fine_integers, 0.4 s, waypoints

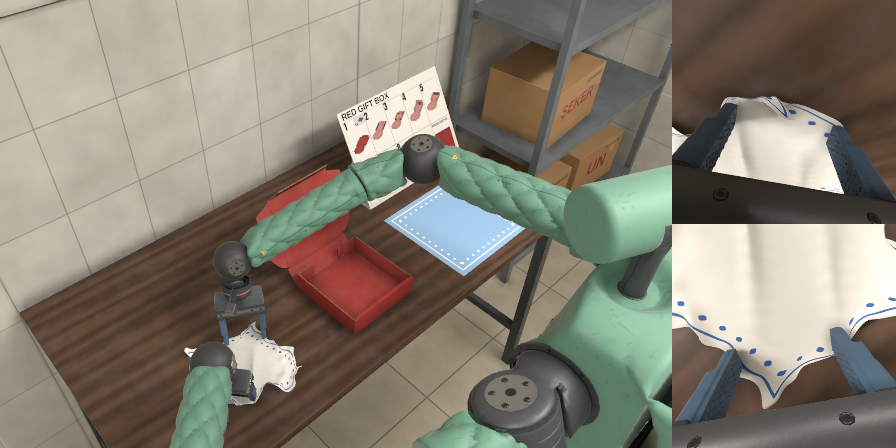R 728 305 15, -25 16 -95, 52 85 0, 78. L 621 421 15, 19 -24 -95, 79 62 0, 79. Base. Camera -81 777 1214, 53 -51 -68, -70 -72 0
72799,30533,1529,-7740,-27422,-1175,7798,62122,42118,1538,12476,25725,-1924,7945,0,0,0

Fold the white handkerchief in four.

73131,30226,463,-7789,-27466,-1111,8101,61713,42582,676,12543,25877,-1881,8261,0,-5,-1
